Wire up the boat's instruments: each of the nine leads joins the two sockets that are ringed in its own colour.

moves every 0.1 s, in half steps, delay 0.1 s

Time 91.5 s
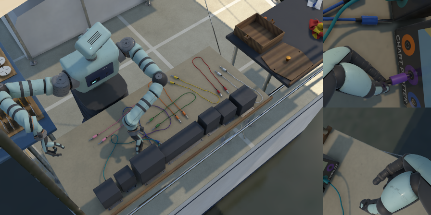C557 R359853413586550495456571445018t513518605i513561605m505537562e279815481 L453898427492533406462412472000t513467605i514453606m505464560e485846520

Lt500487496i501513496
Lt501486495i502514495m500500497
L505498496
L508498491t501485495i502514495m500500498
L512496486m500500498
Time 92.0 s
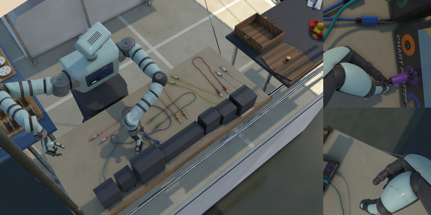C557 R359853413586550495456571445018t513518605i513561605m505537562e279815481 L453898427492534406462412472000t514467605i516454606m505463555e485846520

L516496483
L518498482m500499498
L516500483
L514498483
L515498481
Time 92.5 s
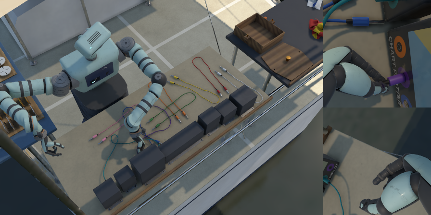C557 R359853413586550495456571445018t513518605i513561605m505537562e279815481 L455898424492534406462412472000t510466605i513453606m505463553e484847519

hold
L510498491
L504498499t505493498i502508497m500500502
L498498507t504507500i500496499m500501506
L496498507t504515500i499487499
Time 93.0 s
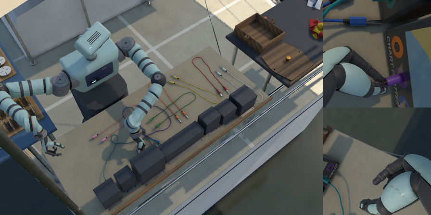C557 R359853413586550495456571445018t513518605i513561605m505537562e279815481 L456898424492534406462412471000t509466605i514454606m505463554e484847519

Lt503516499i499485499
L498494507m500500502
L496494507t500506500i499495500m500500502
L496496507t500501500i500499500
L497496509m500500502
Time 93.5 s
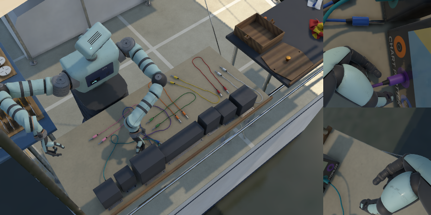C557 R359853413586550495456571445018t513518605i513561605m505537562e279815481 L455898424492533406462412472019t513483604i513439605m505464560e484847519

L498492520m500500502
L497482532
L495466544
L491452551m500500501
L489442552
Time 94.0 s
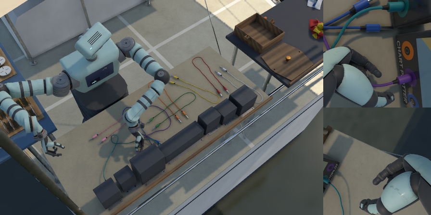C557 R359853413586550495456571445018t513518605i513561605m505537562e279815481 L454893432492533406462412472018t513482604i513439605m505464562e488843522

L489438545
L492458528
hold
hold
hold
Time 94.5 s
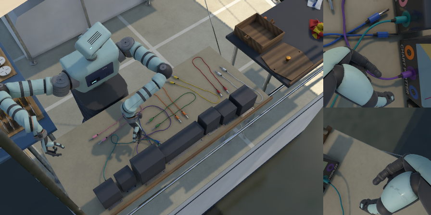C557 R359853413586550495456571445018t513518605i513561605m505537562e279815481 L452883439492533406462412472018t513482604i513439605m505464562e492835526

hold
Rt500497500i500504501
Rt500489501i499513501
Rt500479500i500522500
Rt500476499i500523498
Rt500481497
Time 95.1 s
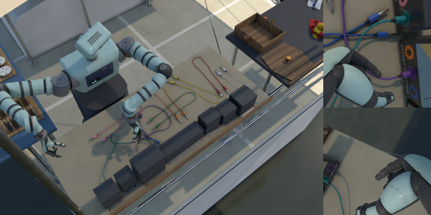C557 R359853413586550495456571445041t513504606i512578606m505537562e279815481 L452883439492533406462412472018t513482604i513439605m505464562e492835526

hold
hold
Rt500498500
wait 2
B495507500
B488520500
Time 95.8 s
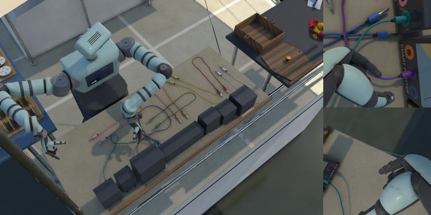C557 R359853413586550495456571445061t513489603i513589604m505537562e279815481 L452883439492533406462412472018t513482604i513439605m505464562e492835526

B480533500
B474541500
B472545500
B473543500
B477536499
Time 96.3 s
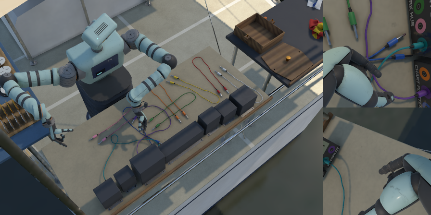C557 R367852434586550495456571445061t513489603i513589604m505537562e286815501 L460883460492533406463412472018t513482604i513439605m505464562e500835546

B484525500
B493512500
hold
hold
hold
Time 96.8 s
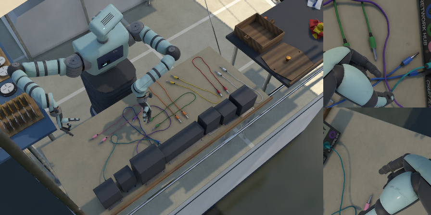C557 R372853446586550495456571445061t513489603i513589604m505537562e291815513 L464883472492533406463412472018t513482604i513439605m505464562e504836558

hold
hold
hold
hold
hold
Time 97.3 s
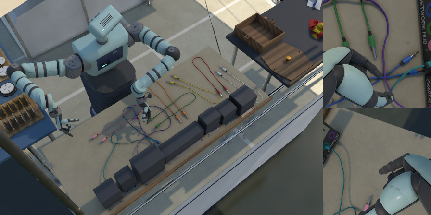C557 R371853445586550495456571445061t513489603i513589604m505537562e291815514 L464883472492533406462412472018t513482604i513439605m505464562e505835558

hold
R533494534498492513500t500506501i500499500 L519466528501502498500
R566492565496484526500t500510500i500494502 L537438553503506495500
R580492576493482531500t500513495i500489496 L549434564505506494500
R580496576493482531500t500513488i500485490 L552438568505506494500
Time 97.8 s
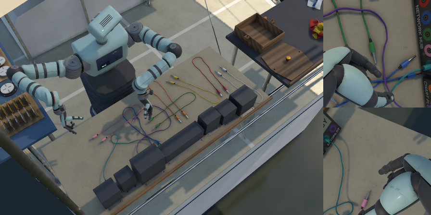C557 R378853451581558499452566441055t513494604i513587604m505537562e293814510 L467877477491535407460413472018t513482604i513439605m505464562e509830563

R579500574494480529500t500511488i500488487 L553446570505506494500
R579502572494480527500t500511491i500491490 L553452572505506494500
R577504573493480525500t501511496i501490495 L554458573503506495500
R577506575493480525500t501509498i501490498e614508402 L557462577503506495500
R580510576493480525500i501490499 L558468580505506494500
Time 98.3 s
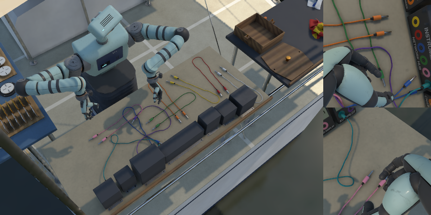C557 R399855472561579507448547428025t513514591i513566592m505537562e311816485 L482864495488538408454416471018t513482604i513439605m505464562e519821585

R580514576491478526500t501504500i501495500 L558470580505504494500
R577520575491476524500t501506500i501495500 L560476580505504494500
R575524573491476524500t499498500i500498500 L558478580503506495500
R573530574491476524500t499498500 L558480580503506495500
R572536572491474524500t500501500i500499500 L558482580505504494500
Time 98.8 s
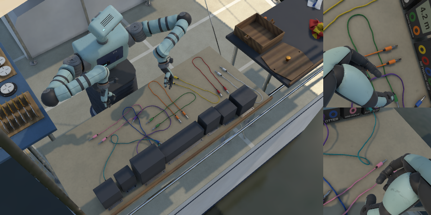C557 R420861492539592510456528415012t514521591i515556591m505537562e351814469 L498857517485542410449419471018t513482604i513439605m505464562e523817614

R567542567491474524500 L558486580505504494500
R563550562488474522500t500501500 L558488579502506493500
R557558556488472522500t500502499i500497499m500500499 L556490579502506493500
R551566551490472522500t500502500i500500501m500500501 L556490579503504495500
R543574545489472520500t500502499i500499499m500499500 L555490577505504494500
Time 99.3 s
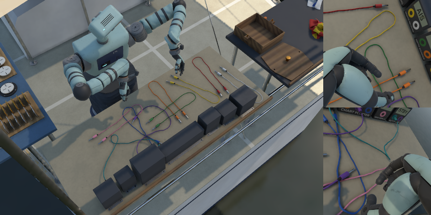C557 R438874509514599506474509404011t514522591i515555591m505537562e390812477 L515854539483545412443423472018t513482604i513439605m505464562e514816644

R536576537491472517500t500501500i500501500m500500501e577542541 L555492577505506494500
R519548521495482510500i500501500 L557494577503506495500e455508558
L557494577502506493500
L555494577504506493500
R496498499502500499500 L549496573504504493500
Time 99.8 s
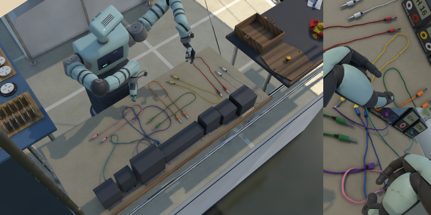C557 R446889517500600499491499400009t514524590i515555591m505537563e406819486 L531853561481547414438426473018t513482604i513439605m505464562e500817662

L531496545503502495500
hold
L500498500
hold
hold
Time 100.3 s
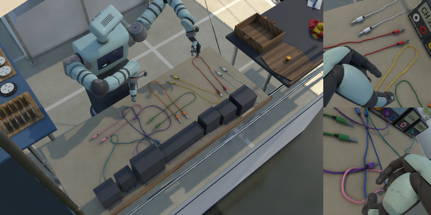C557 R445889517500600500491500400010t514524590i515555591m505537563e406819486 L539853571481550415435429473018t513482604i513439605m505464562e495817667

hold
R496496501 L494496500
R496496499 L494496500
R496496499
L496496499
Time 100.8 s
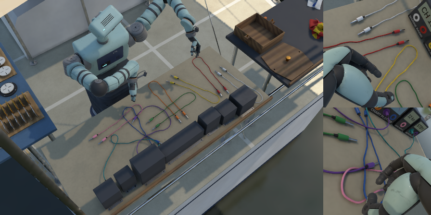C557 R445889517500600500491500400010t514524590i515555591m505537563e406819486 L538853571481550415435429473018t513482604i513439605m505464562e495817667

hold
hold
R500518500500498500500
R502540499
R502548499500496500500e514522506
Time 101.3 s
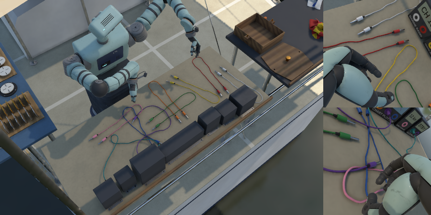C557 R446892517500600500492500400010t514524590i515555591m505537563e406820486 L538853571481550415435429473018t513482604i513439605m505464562e495817667

R502546499
R500544500499496498500
R498542501499496498500e509524503
R498532501e511512507
R498522501500498500500e508508506
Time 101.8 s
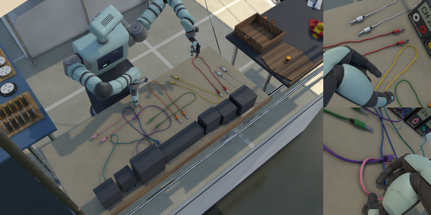C557 R446905516500600500495500400010t514524590i515555591m505537563e410826487 L538853571481550415435429473018t513482604i513439605m505464562e495817667

R498516501e505510503
R498512501
R496506501
hold
R498500499
Rt500502500i500498501
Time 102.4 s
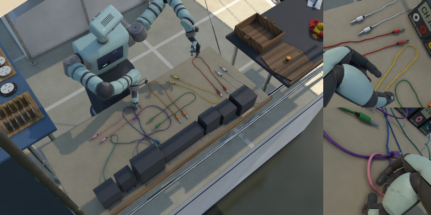C557 R446909516500600500496500400009t514524590i515555591m505537563e411828488 L538853571481550415435429473018t513482604i513439605m505464562e495817667

R498500501t500505500i500496501
hold
Ri500496501
Ri500496501
Ri500496501
Rt500501501i500496501
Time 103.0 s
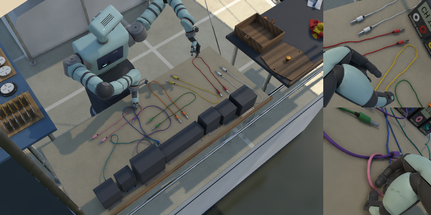C557 R446909516500600500496500400002t514529590i515550591m505537563e411828488 L538853571481550415435429473018t513482604i513439605m505464562e495817667

Rt500503501i500496501
Rt500504500i500496500
Rt500504500i500496500
Rt500504500i500496500
Rt500504500
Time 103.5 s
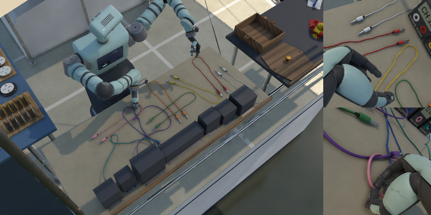C557 R446909516500600500496500400000t514531591i516545591m505537563e411828488 L538853571481550415435429473018t513482604i513439605m505464562e495817667

Rt500501499i500499499
Rt501505497i501495497m500500498
Rt501507496i501493496m500500497
Rt501508496
Rm500500497
Rm500500497
hold
Rm500500497
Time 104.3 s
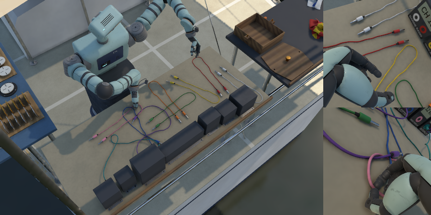C557 R446909516500600500496500400000t515531590i516545591m505537558e411828488 L538853571481550415435429473018t513482604i513439605m505464562e495817667

hold
R496498501m500500497
R496484501
R498466501m500500498
R498456501m500501498
R496452499
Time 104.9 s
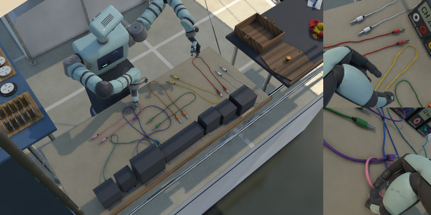C557 R447904516500600500496500400000t515531591i516545591m506537554e411826488 L538853570481550415435429473018t513482604i513439605m505464562e495817667

R494438494498494499500
R491422486494486495500
R488410481494482495500
R485404477494482495500e443436486
R485400473493482496500 Le506506498
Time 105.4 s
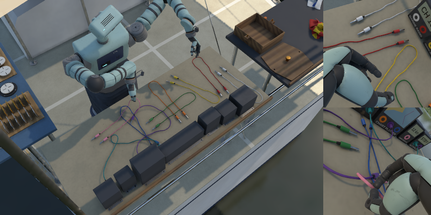C557 R445885513503600497506496400000t515531591i516545592m506538553e403810487 L538853571481550415435429473018t513482604i513439605m505464562e495817667

R485402471493482496500
R485402471492484494500
R484402469494484494500
R482404470494484495500
R484404467494484495500
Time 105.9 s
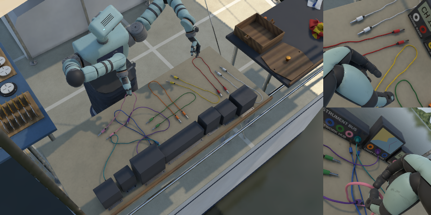C557 R441858504510599491522489403000t515531591i516545592m506538553e382794484 L538853571481550415435429473018t513482604i513439605m505464562e495818667

R484404467492484494500
R483404465492484494500
R481404466494482494500
R481404466494482494500
R481404464494484494500
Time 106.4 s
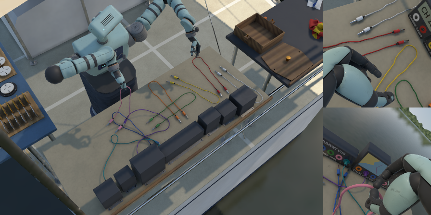C557 R437832495517598488537482409000t515531591i516545592m506538553e358787484 L538853571481550415435429473018t513482604i513439605m505464562e495818667

R481406464493482492500
R479406465493482492500
R478406463493482492500
R476406463493480490500
R477406465493478490500
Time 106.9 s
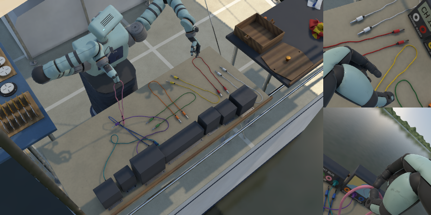C557 R433806485526595486551474418000t515531591i516545592m506538553e342788486 L538853571481550415435429473018t513482604i513439605m505464562e495818667

R475410468493476490500
R474418470492476488500
R471432473492480488500
R466450479493488492500
R457474482497504497500
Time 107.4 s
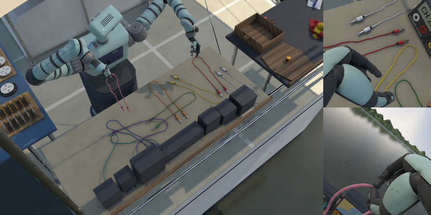C557 R426784476538591487563463432000t515531591i516545592m506538553e332791486 L538853570481550415435429473018t513482604i513439605m505464562e495818667

R445498479502522501500
R444514480504528505500
R444524480504526505500
R440536476504526505500
R438546475504528507500
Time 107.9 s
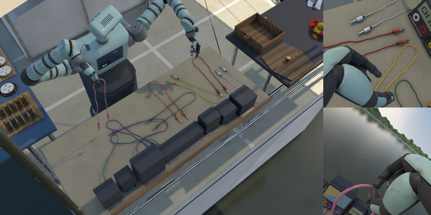C557 R412787470533592481550466420000t515531591i516545592m506538553e324795488 L538853571481550415435429473018t513482604i513439605m505464562e495818667

R435556474504530507500
R434564474506530505500
R436570476506530505500
R439574477506528506500
R443576478506528506500
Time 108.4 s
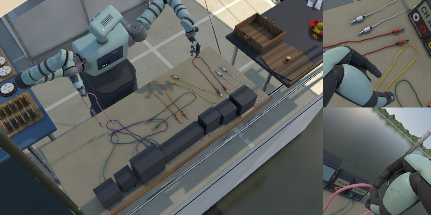C557 R395805463523595478527472408000t515531591i516545592m506538553e312804490 L538853570481550415435429473018t513482604i513439605m505464562e495818667

R445578479506530505500
R450580480506528505500
R454576481506526505500
R472546490503516503500
R489514499502506501500
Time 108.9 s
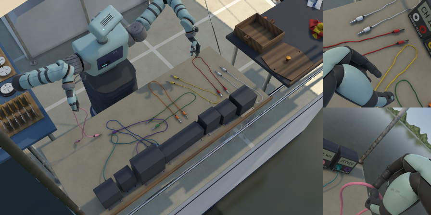C557 R381827457514597478504477403000t515531591i516545592m506538553e303814494 L538853570481550415435429473018t513482604i513439605m505464562e495818667

hold
R499496502500500500500
hold
R498496501
hold
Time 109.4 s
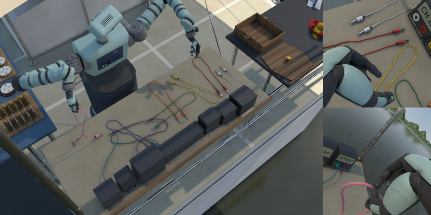C557 R381828457514597478503478403000t515531591i516545592m506538553e303814494 L538853570481550415435429473018t513482604i513439605m505464562e496818667

hold
B501501501
B503503502
B504504502
hold
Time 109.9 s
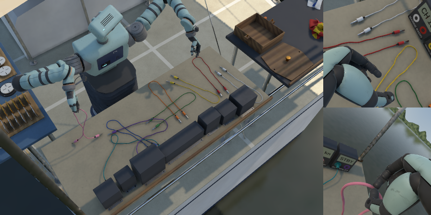C557 R382828456514597478503478403000t515531591i516545592m506538553e304814494 L539853571481550415435429473018t513482604i513439605m505464562e496818667

hold
hold
L492492502
hold
hold
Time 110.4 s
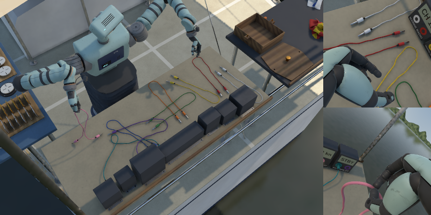C557 R383827457514597478504478403000t515531591i516545592m506538553e305814493 L539853571481550415435429473018t513482604i513439605m505464562e497818667

hold
hold
hold
hold
R477504494502514501500
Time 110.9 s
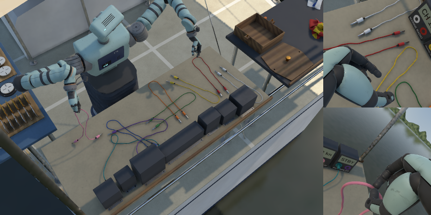C557 R383828456514597478504478403000t515531591i516545592m506538553e305814493 L540853571481550415435429473018t513482604i513439605m505464562e497818667

R459510483507530502500
R452516481507536502500
R450522482507534502500
R450526482507534502500
R450530482507536502500
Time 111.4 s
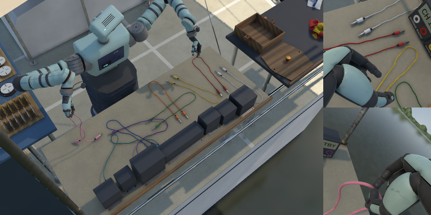C557 R372832452507598481477483404000t515531591i516545592m506538553e304816494 L540853571481550415435429473018t513482604i513439605m505464562e497818667

R450534482507536502500
R452538481507534502500
R454542481507534502500
R453546483508536500500
R453552483508534500500
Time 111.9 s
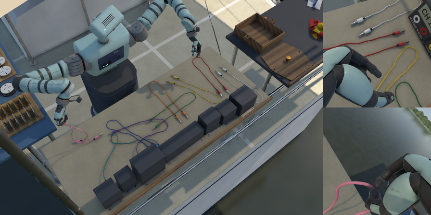C557 R359844446500599488447490416000t515531591i516545592m506538553e302817496 L540853571481550415435429473018t513482604i513439605m505464562e497818667

R455554482506534500500
R457556484506534498500
R460560485506534498500
R460564485508534498500
R462566486508536498500
